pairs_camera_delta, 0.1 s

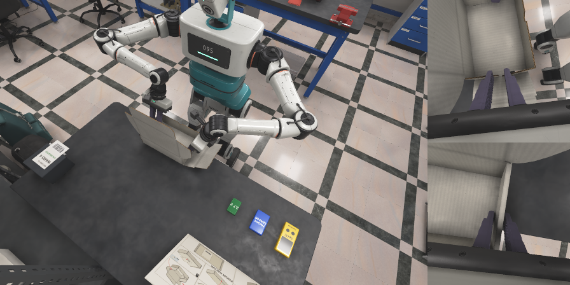R -287 -81 992, -25 73 64, -87 -46 18, 21. L -94 16 894, -42 28 86, 51 -71 48, 24. Base. Camera 847, 6 -52 -85

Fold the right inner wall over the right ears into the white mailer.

R: position x=-1 y=+1 z=+1 rotation rx=+0.1 ry=+0.0 rz=+0.0 grip=-20 | L: position x=+1 y=+5 z=+9 rotation rx=+0.1 ry=+0.9 rz=-0.6 grip=+2 | base forward=+0 left=+0 turn_left=+0.0
